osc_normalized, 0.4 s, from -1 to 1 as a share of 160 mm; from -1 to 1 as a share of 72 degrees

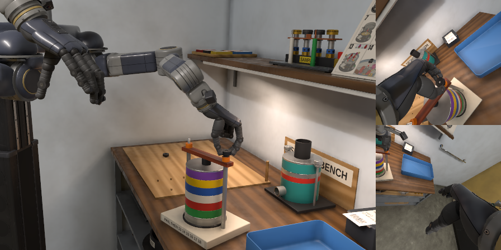R 340 -431 474, 0 0 -100, 100 0 0, 96, tips 15 -12 123, 21 106 124, 4 106 125, -13 107 122, -28 104 102. L 601 -53 271, 0 1 -100, -88 -48 0, 20, tips 16 -29 124, 24 -65 125, 5 -64 125, -10 -40 63, -21 -39 57. Base. Camera 683 -1071 589, -18 95 -24, 98 19 2

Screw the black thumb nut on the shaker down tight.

[0.000, 0.002, 0.001, 0.000, 0.000, 0.000, -1.00, 0.000, 0.000, 0.000, 0.000, 0.000, 0.000, 0.000, 0.000, 0.000, 0.000, 0.000, 0.000, 0.000, 0.000, 0.000, 0.000, 0.001, -0.002, -0.001, -0.002, -0.617, 0.89, 0.000, 0.000, 0.000, 0.000, 0.000, 0.000, 0.000, 0.000, 0.000, 0.001, 0.001, -0.025, 0.004, -0.004, -0.016, 0.000, 0.000, 0.000]
